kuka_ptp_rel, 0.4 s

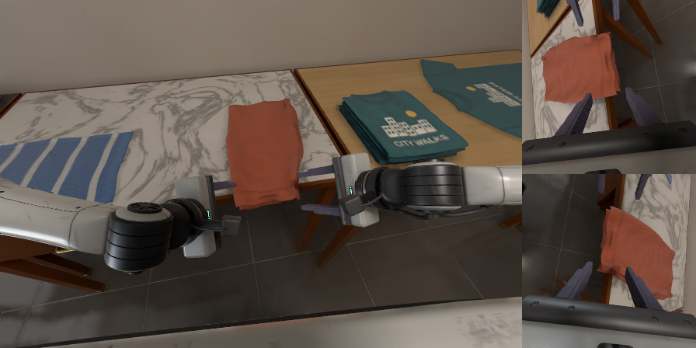R joints 95 68 -118 140 -140 43 -10, 409 -142 215, 50 42 -75, 81 8 58, 70. L joints 79 38 -102 141 -151 77 20, 391 40 216, 57 -32 -75, -81 -8 -58, 71. Torso joints 318. Base. Head -5 52. Camera 145 -7 635, 61 -5 -79, -9 -100 0

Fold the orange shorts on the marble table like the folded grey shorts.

R: PTP_REL {A1 -5.56, A2 -0.46, A3 0.85, A4 1.11, A5 -12.41, A6 1.70, A7 6.09}
R: GRIP(73.2)
L: PTP_REL {A1 -2.51, A2 -2.74, A3 -2.66, A4 -0.32, A5 -7.72, A6 4.22, A7 1.94}
L: GRIP(74.1)
